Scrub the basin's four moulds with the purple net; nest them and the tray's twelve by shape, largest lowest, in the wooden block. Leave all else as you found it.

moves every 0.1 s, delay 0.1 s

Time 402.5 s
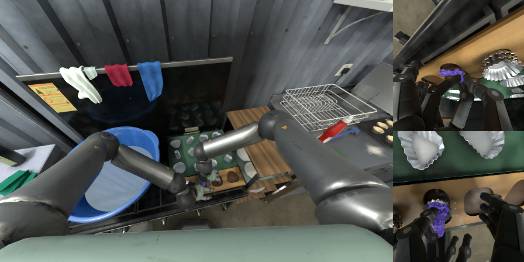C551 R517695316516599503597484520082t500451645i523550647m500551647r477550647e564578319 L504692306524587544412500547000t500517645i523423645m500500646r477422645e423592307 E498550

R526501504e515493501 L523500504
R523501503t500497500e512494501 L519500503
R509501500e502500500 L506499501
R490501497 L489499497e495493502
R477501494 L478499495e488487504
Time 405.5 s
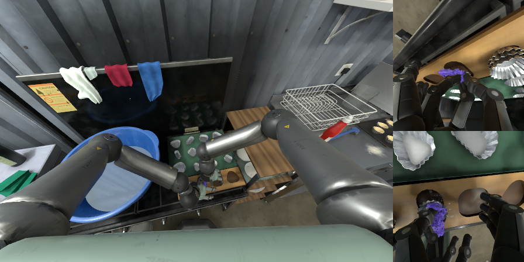C551 R520695317516599503597484520084t500448645i523550647m500551647r477550647e565577319 L507693307524587544412500547000t500517645i523423645m500500646r477422645e425593307 E498550

L500496499
L499489498
L498482497
L498478497e493498499
L499477497
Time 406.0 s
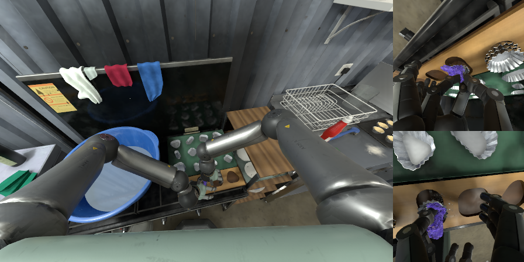C551 R520695317516599503597484520085t500448645i523550647m500551647r477550647e565577319 L506687306524587544412500547000t500517645i523423645m500500646r477422645e422593306 E498550

L499476497t500483493m500523485
Rt500501500 L499475497t500480491m500528481
L499476497t500477489m500531477
L499478497t500475487m500535473e500502499
L499487498t500472485m500538469
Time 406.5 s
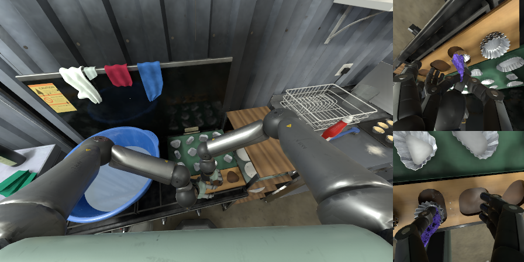C551 R520694317514599503597485520087t500446645i523550647m500551647r477550647e566576319 L505675305524587544412501547000t500516645i523423645m500500646r477422645e419594305 E498550

Rt500503501 Lt500471484m500540467
Lt500475487m500536473r500501501
Lt500481491i500503501m500528481r500503501
Rt500503501 Lt500487495m500521488
L500498498i500501500r500501500
